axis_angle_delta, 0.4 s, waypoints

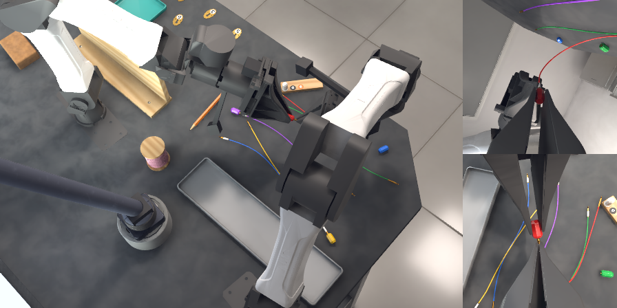R 342 -77 120, -33 48 -81, 84 55 -2, 2. L 323 -50 118, 52 -79 -34, 76 60 -24, 11. Camera -44 -473 1073, 22 40 -89, 77 -64 -9

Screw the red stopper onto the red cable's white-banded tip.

right position: 0.0 0.0 0.0; rotation: 0.01 1.00 -0.07 0.1; gripper: 0.0
left position: 0.1 0.1 0.1; rotation: 0.52 -0.79 -0.33 49.5; gripper: 0.9
